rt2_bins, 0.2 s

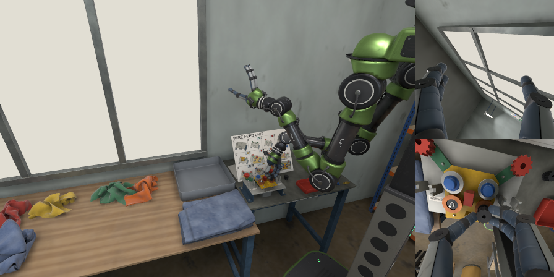R 431 146 137, -1 -2 -100, -7 -100 2, 18, tips 0 -21 144, 12 15 146, -12 13 146. L 560 327 689, 77 16 62, 60 13 -79, 126, tips 0 75 145, 12 -74 147, -12 -74 147. Base. Camera -218 1068 924, 72 -52 -45, -58 -81 -1

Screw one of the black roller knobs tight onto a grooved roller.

0 128 129 128 128 128 71 249 128 122 130 128 133 130 128 133 130 128 128 128 128 128 128 0 128 128 128 128 128 128 128 128 128 128 128 128
